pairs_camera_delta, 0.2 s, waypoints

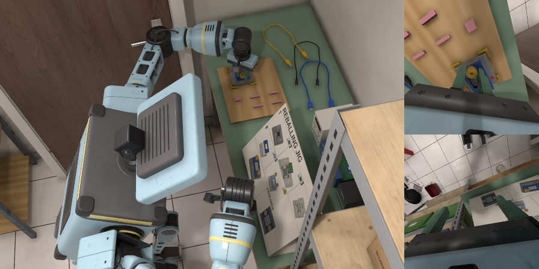R 113 253 1325, 9 52 85, -2 -85 53, 110. L 165 -243 1843, 9 52 85, -86 -40 33, 25. Base. Camera 2363, -9 -52 -85

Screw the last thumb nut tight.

R: position x=+0 y=+0 z=+0 | L: position x=+0 y=+0 z=+0 rotation rx=+4.6 ry=+28.0 rz=+46.5 grip=-7 | base forward=+0 left=+0 turn_left=+0.0
